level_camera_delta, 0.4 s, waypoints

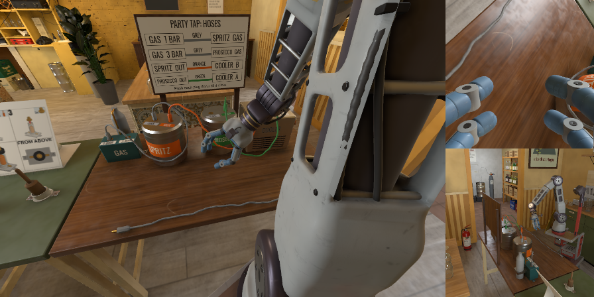R -28 357 418, -65 76 -4, -65 -54 54, 47, tips 19 -31 147, 18 31 147, -18 31 147, -18 -31 146. Base. Head -35 38. Camera 547, 0 62 79, 100 0 0

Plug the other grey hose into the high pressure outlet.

R441509461527436480499t500499500i500500500m500500500r500500500
